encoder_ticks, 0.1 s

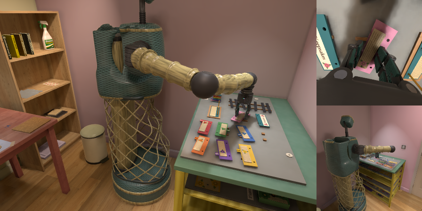R joints 85 41 83 102 -96 -81 171, 741 -140 45, 0 0 -100, -94 33 0, 43. Torso joints 709. Base. Camera 470 -1342 632, -20 88 -43, 97 23 0
3017,2519,2991,3211,956,1128,3991,43,709,0,0,2048

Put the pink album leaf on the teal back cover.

3018,2518,2986,3210,955,1133,3992,43,707,0,0,2048
